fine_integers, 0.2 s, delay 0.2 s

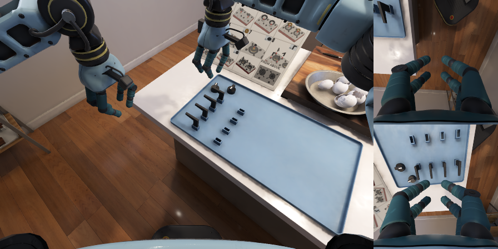R 560 -66 197, 1 1 -100, -72 70 0, 20, tips 19 -18 131, 19 18 131, -19 18 131, -19 -18 131. L 417 177 197, 0 -1 -100, -80 60 -1, 20, tips 19 18 131, 19 -18 131, -19 -18 131, -19 18 131. Base. Head 0 55. Camera 127 4 525, 57 0 -82, 0 -100 0
56003,-6644,19724,-12189,28864,50,2006,1883,-1846,13144,1857,1781,13074,-1857,1808,13133,-1857,-1802,13070,41667,17732,19694,14035,-28075,236,1969,1876,1826,13128,1857,-1763,13104,-1857,-1823,13101,-1857,1829,13127,0,0,0,14,9602

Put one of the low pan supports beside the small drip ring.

55982,-6829,19724,-12185,28852,78,2034,1882,-1839,13147,1857,1862,13096,-1857,1797,13138,-1857,-1839,13078,41644,17546,19731,14040,-28084,207,2016,1877,1830,13125,1857,-1755,13108,-1857,-1812,13096,-1857,1852,13123,24,545,54,18,9599
